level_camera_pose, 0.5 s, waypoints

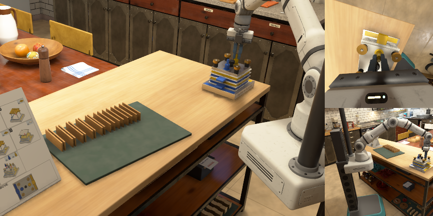R 376 626 1690, 0 100 1, 95 1 -31, 10. Base. Camera 775, 3 48 88, 100 -5 0
R594656673500600501595501469010 B500500500

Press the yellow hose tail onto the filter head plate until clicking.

R594660673500600500595500469000
